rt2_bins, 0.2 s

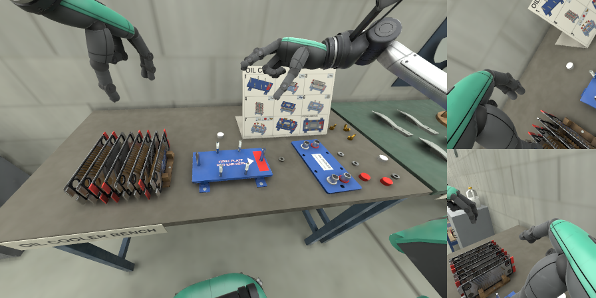R 470 -197 1173, -14 78 -61, 85 41 33, 96, tips 15 -11 123, 24 100 126, 6 105 125, -10 40 66, -22 39 60. L 470 76 1180, 17 6 -98, -82 56 -11, 76, tips 15 -2 124, 23 -92 125, 6 -93 125, -10 -40 66, -21 -39 60. Base. Head -14 37. Camera 140 -21 1295, 69 -19 -70, -24 -97 3

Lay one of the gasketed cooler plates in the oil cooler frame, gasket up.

0 139 166 113 166 121 151 0 128 128 128 128 127 128 128 127 128 128 128 128 128 128 128 128 129 112 134 121 104 78 128 126 128 128 131 128 128 131 128 128 128 128 128 128 128 128 128 128 128 128
